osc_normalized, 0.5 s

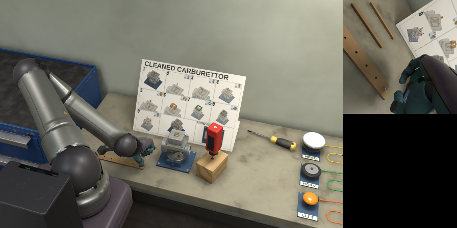R 451 -5 31, 9 -24 -97, 97 24 3, 6, tips 18 32 106, 18 62 108, 6 43 74, -10 40 66, -22 39 60. Base. Camera -445 -399 1097, 72 23 -65, 30 -95 0

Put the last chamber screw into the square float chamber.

[-0.016, 0.052, -0.091, 0.007, -0.008, 0.016, 0.87, 0.000, 0.000, 0.000, 0.000, 0.000, 0.000, 0.000, 0.000, 0.000, 0.000, 0.000, 0.000, 0.000, 0.000, 0.000, 0.000, 0.000, 0.000]
